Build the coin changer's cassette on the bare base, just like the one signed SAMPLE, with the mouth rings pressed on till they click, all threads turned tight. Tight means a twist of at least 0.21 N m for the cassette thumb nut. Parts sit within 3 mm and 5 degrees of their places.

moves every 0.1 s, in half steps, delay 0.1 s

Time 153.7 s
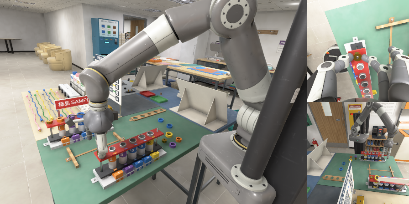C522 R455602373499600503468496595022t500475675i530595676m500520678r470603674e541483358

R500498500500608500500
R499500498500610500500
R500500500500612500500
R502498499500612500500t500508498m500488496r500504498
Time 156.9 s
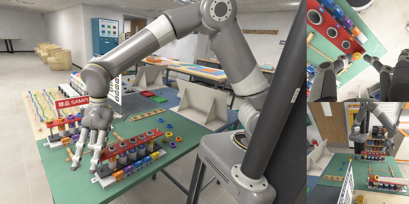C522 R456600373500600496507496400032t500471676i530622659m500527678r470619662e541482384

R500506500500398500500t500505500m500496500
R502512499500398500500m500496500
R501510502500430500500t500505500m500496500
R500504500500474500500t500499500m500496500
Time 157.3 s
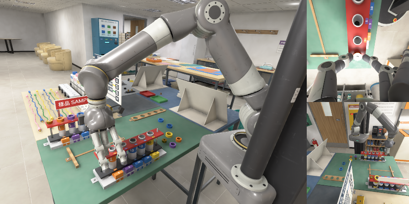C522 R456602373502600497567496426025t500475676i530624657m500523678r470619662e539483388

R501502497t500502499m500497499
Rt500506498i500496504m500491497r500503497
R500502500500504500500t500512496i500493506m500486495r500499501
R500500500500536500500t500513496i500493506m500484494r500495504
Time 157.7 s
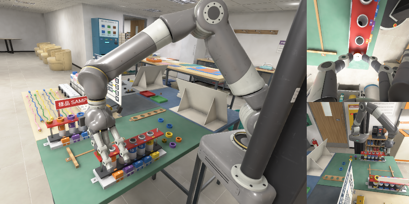C522 R456602373502600497570496429023t500475676i530622660m500522677r470617663e539484388

R502500499500578500500i500492506r500494504
R502500499500598500500i500492506r500494505
R501500497500602500500i500492506r500494504e506492470
R501500497500604500500i500492505r500492505
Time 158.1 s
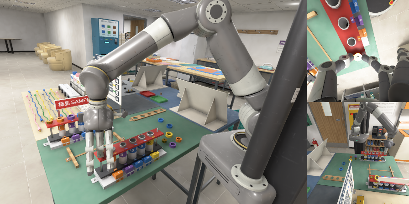C522 R455602373501600496519496402022t500476676i530613666m500521677r470611668e539483386

R501500497500602500500i500492505
R499500498500602500500i500492505r500495503
R501500497500602500500i500492504r500495502
R501500497498602501500
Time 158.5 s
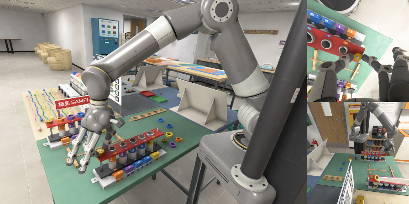C522 R455602373498600497442497418022t500476676i530604672m500521677r470604672e541481379

R499500498498602501500i500496502r500496502e505496463
R499500498500602500500i500495502r500495502
R499500498502602499500
R500500500500602500500
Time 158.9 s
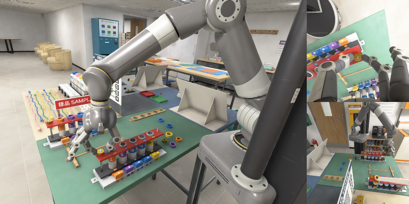C522 R455602373497600500400497494022t500476676i530596676m500521677r470596675e542480370

R500500500501602502500r500498501
R500500500501602502500
R500500500500602500500
R500500500500604500500
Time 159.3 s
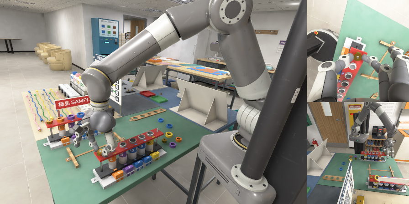C522 R456602373497600502420496559022t500476676i530595676m500521677r470595676e542481365

R500500500500606500500e494512458
R500500500500608500500
R500500500500608500500
R500500500500610500500
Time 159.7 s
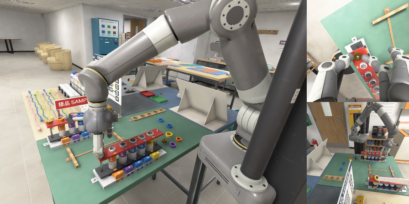C522 R456602373500600504490496599022t500476676i530595676m500521677r470595676e540483357

R500500500502610499500
R500500500502612499500
R500500500500612500500t500507498m500490497
R501498502500612500500t500502499m500497499e491522458
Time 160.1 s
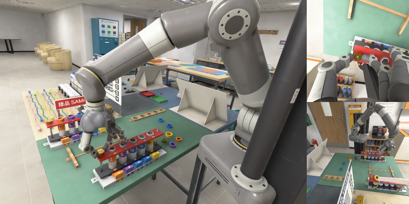C522 R456602373503600502577496564022t500476676i530595676m500522677r470595676e538488347

R502498499501598502500t500499500m500501500
R502492499499554503500t500498500m500502500e504500488
R501488502499504503500t500497500m500503500e510484519
R501492504500456500500m500502500e508480533
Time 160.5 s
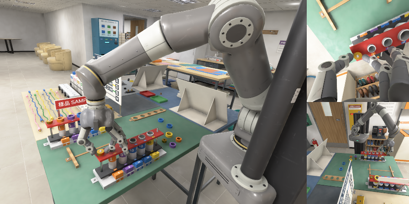C522 R456601373503600500597497524026t500474676i530595676m500523678r470595676e538490342

R500496500501424497500t500498500i500514493m500502500r500515492
R499498498502406499500i500520489r500517491
R500500500502394499500t500499500i500522486m500501500r500517490
R501498502500388500500i500515489r500516489
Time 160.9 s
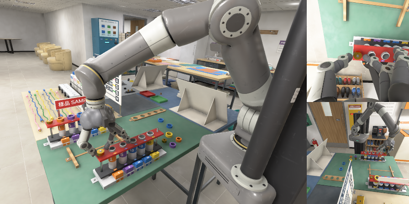C522 R456600373503600503566496575030t500472676i530610668m500525678r470608669e539486349

R500498500500388500500i500511492m500501500r500513490
R500500500500390500500r500509492
R502500499500392500500i500504497
R500498500500394500500r500505496
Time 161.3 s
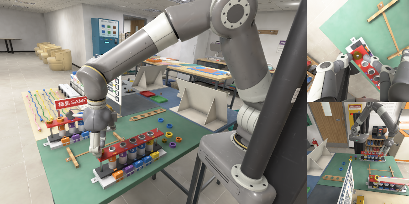C522 R455600373499600504485496599031t500472676i530623658m500526678r470620661e541482358

R501498502499398498500i500501499r500505496
R501500502499398498500e504494528
R500500500498398501500r500503497
R502500499500400500500i500502498
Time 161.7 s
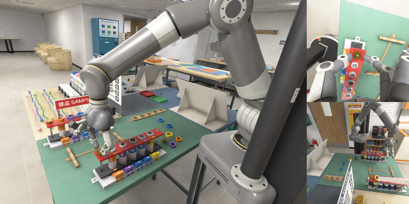C522 R455600373497600503418496557031t500472676i530623659m500526678r470624658e542480365

R501500502500398500500
R500500500500398500500
R500498500500400500500
R500498500499404498500
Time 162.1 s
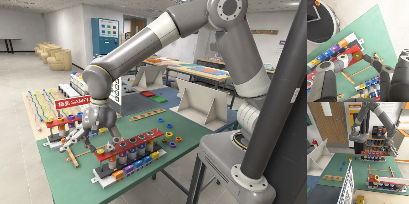C522 R455600373496600499404496472031t500472676i530622659m500526678r470625657e543479374

R500500500499404498500e497504524
R500502500500402500500
R502500499500400500500
R501500502500402500500
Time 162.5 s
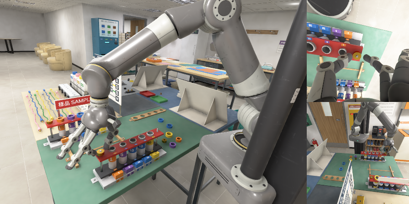C522 R455600373498600497442496419031t500472676i530622659m500526678r470625657e542480378

R501500502500400500500
R500500500500398500500
R500500500499398498500t500503500i500502498m500498500
R500506500499396498500t500505500m500496500e489512519
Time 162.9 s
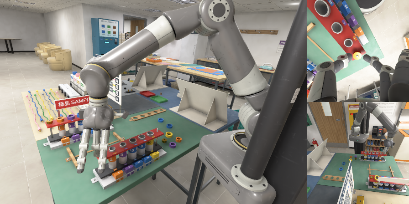C522 R456600373500600496517496401031t500472676i530622659m500526678r470625657e541482385

R500514500500398500500t500505500
R499510498500432500500t500505500m500496500
R502504499500474500500t500499500i500503497m500496500
Rt500501500m500499500
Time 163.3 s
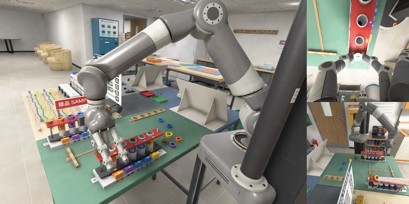C522 R455602373503600497571496429024t500476676i530621660m500523678r470625657e539484389

Rt500506498i500501499m500493498r500497503
R500500500500504500500t500512496i500498502m500487495r500493506
R500500500500538500500t500513495i500494505m500484494r500493506
R502500499500578500500i500492506r500492506
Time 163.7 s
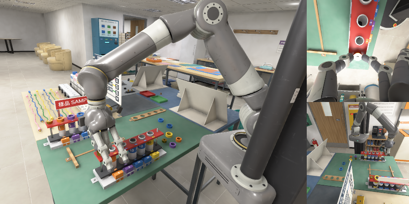C522 R456602373503600497567496426022t500476676i530619662m500521677r470621661e539484389

R502500499500598500500t500512496i500492506r500492506
R501500497500602500500i500494504r500492506
R501500497500604500500i500494504r500492505
R502500499500602500500i500495503r500492505
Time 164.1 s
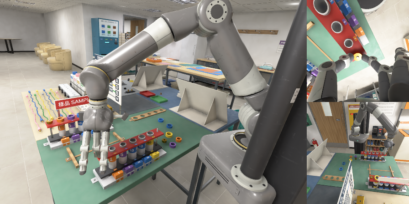C522 R455602373500600496499496400021t500476676i530610669m500521677r470611668e540483385

R501500497500602500500i500495503r500492505
R499500498500602500500i500496502r500492505e506492465
R499500498500602500500i500496502r500493504
R499500498501602502500i500496502r500496502
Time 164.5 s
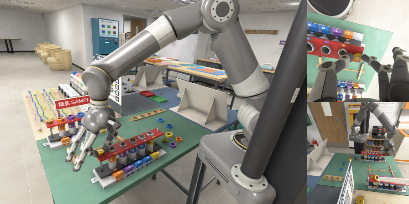C522 R455602373498600497428497431021t500476676i530604672m500521677r470602674e541481379

R500500500501602502500i500495502
R499500498500602500500i500495502r500498500
R499500498500602500500i500496502r500498501
R500500500501602502500i500496502r500497501
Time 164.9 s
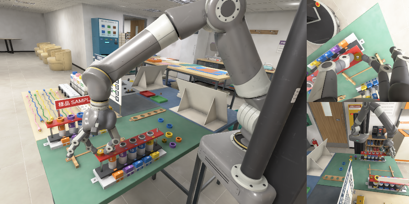C522 R455602373497600500400497503021t500476676i530598675m500521677r470598675e541480372

R500500500501602502500e499504462
R500500500500604500500
R500500500500606500500
R500500500500606500500
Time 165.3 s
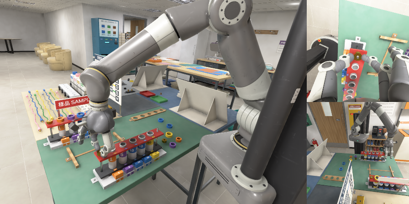C522 R456602373498600503433496574021t500476676i530595676m500521677r470595676e541481364

R500500500500606500500
R500500500500608500500e492512459
R500500500501610502500
R500500500503610501500
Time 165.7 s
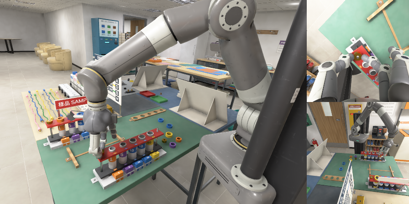C522 R456602373501600503511496599021t500476676i530595676m500521677r470595676e540483356

R500500500500612500500
R500500500500614500500
R500500500500612500500
R500500500500596500500
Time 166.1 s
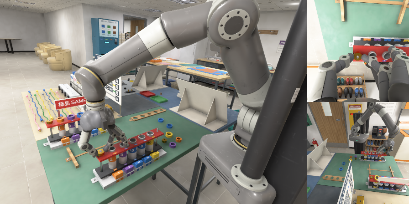C522 R456602373503600502583496555021t500477676i530595676m500521677r470595676e538487348

R502498499500554500500
hold
hold
Rt500510497m500486495r500499500
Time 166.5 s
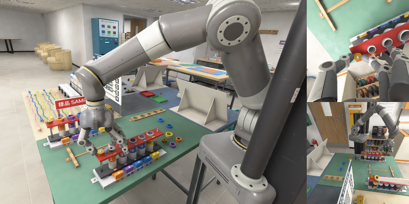C522 R456602373504600501597496523021t500477676i530595676m500521677r470595676e537489345

Rt500505499m500493498
R503494501500500500500t500499500m500501500r500501500e504494509
R500490500r500501500e507490517
R500482500t500499500m500502500e507488517
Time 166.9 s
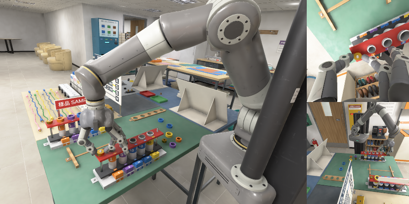C522 R456601373504600501597496523023t500475676i530595676m500521678r470595676e538489345

R504476502t500497500m500503500e511484517
R518468512500492500500t500493500i500513493m500507500r500513493e524474525
R535462525500484500500t500493500i500517491m500507500r500517491e537464531
R559466535500474500500i500520487r500520488e555450543
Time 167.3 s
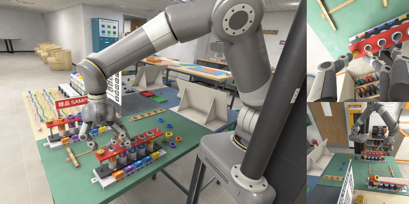C522 R458595375504600501596496528031t500472676i530601673m500526678r470602673e541485350

R582476544500464500500i500515489r500515489e570444555
R595486550498460501500i500512490r500511492
R601494551500460500500i500509493r500508493
R602502550500460500500
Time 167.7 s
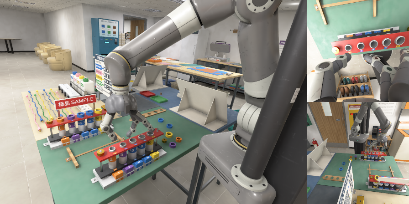C522 R476591385502600501585498553038t500468676i530621660m500530678r470620661e556473361

R601506551499458498500
R600510556501458497500
R597514556502458499500r500501499
R593518558500458500500
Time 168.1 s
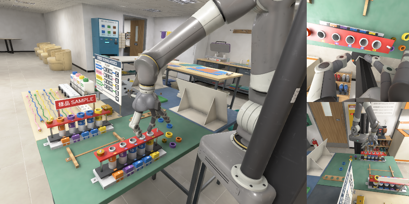C522 R499593397501600502564498577038t500468676i530625657m500530678r470624657e572466370

R591522562499456498500
R585526566499456498500
R575530570499454498500
R563536574502454499500
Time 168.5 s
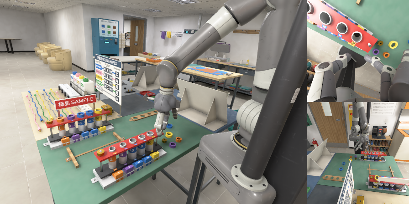C522 R518598411500600500533500594038t500468676i530625657m500530678r470624657e584464377

R549540578502454499500
R530544578499456498500
R514550579499460498500e411522518
R499552570502466499500
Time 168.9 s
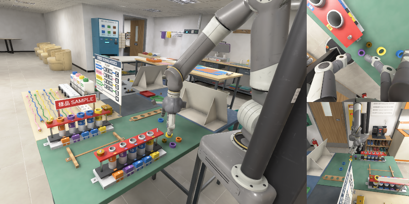C522 R527607428500600499499501600038t500468676i530625657m500530678r470625657e576465380

R488552554503476501500
R486544533501486502500
R489536517501492502500
R496524505
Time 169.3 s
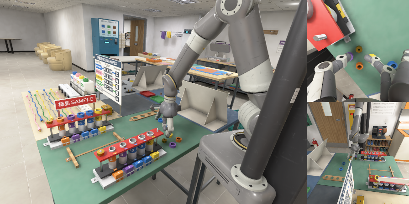C522 R525618439501600499483501598039t500468676i530625657m500530678r470625657e559472386

R499512498
R499504498
R500502500
hold
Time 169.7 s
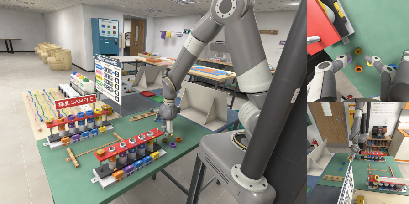C522 R525621439500600500482500598039t500468676i530625657m500530678r470625657e556473388

hold
hold
R500514500
R498530501t500504500m500497500
R498540501t500511500m500489500
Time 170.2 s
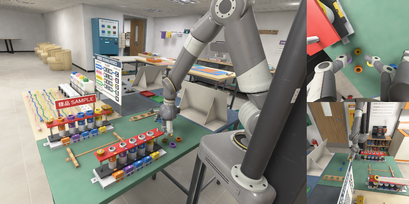C522 R525622439500600500482500598039t500468676i530625657m500530678r470625657e555474389

R498540501t500503499i500499501m500496499r500499501
R500530500t500502500i500500499m500499500r500501500
R501514502t500505500m500496501
R500504500t500504500i500501499m500497501
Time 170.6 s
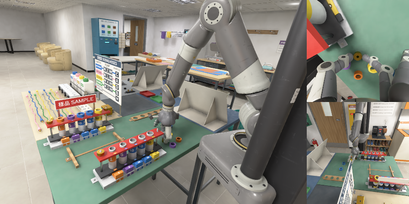C522 R524630440500600500482500598027t500473676i530624658m500524677r470625657e549478393

Rt500505500m500496500
Rt500503499i500499501m500495498r500500499
Rt500507497i500494505m500488495r500497502
R500498500t500511496i500493506m500482493r500494505
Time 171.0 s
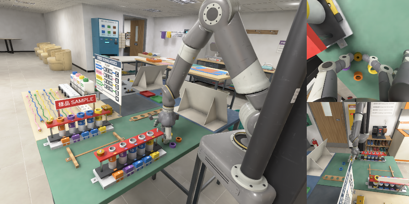C522 R524631440500600500482500598024t500476676i530625657m500523678r470623659e549478393

R500490500i500492506r500493506
R502476499t500511496i500492506r500494504
R501456497500492500500i500492506r500495503
R498438497500482500500i500492505r500496503
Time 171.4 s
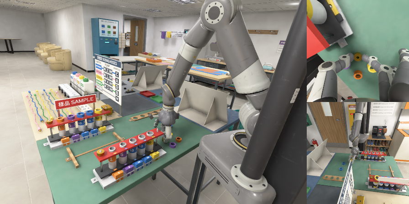C522 R524628440500600500482500598022t500476676i530616664m500521678r470612667e551477392

R496428493500466500500i500492505r500493505
R493428490499450498500i500492505r500493504
R492436488499442498500i500492505r500499500
R491448489499438498500i500492504r500502499
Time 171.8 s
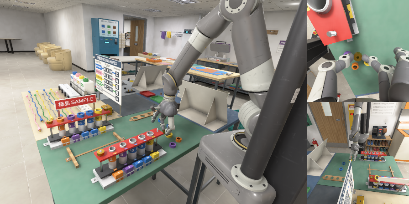C522 R523612438499600500453500588022t500477675i530605671m500521678r470604673e567468386

R491458489499436498500i500492504r500497501
R490464488499436498500i500494503r500496502
R491468487500436500500
R492472488500436500500i500498501r500496502
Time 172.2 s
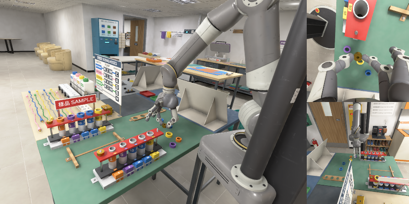C522 R522603435500600500420500560022t500477675i530597675m500521678r470602673e573467385

R492474488500436500500
R490476488500436500500
R491480487499436498500r500497501
R491482487499436498500
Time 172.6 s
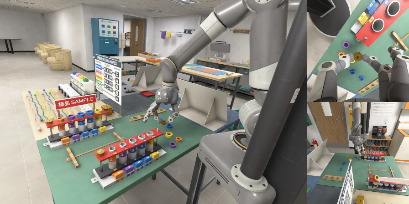C522 R520597432500600500401499513022t500477675i530595676m500521678r470599675e578465383

R490484488500438500500
R492484488500438500500r500498501
R492488488500436500500
R492490488500436500500
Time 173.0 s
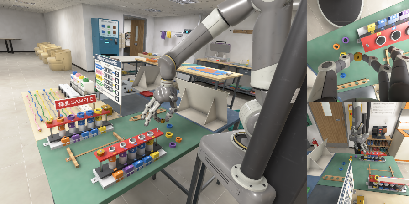C522 R518594430500600500407500464022t500477675i530595676m500521678r470596676e581465382

R491490487500436500500
R491490487500436500500
R491492487500436500500
R491496489500438500500
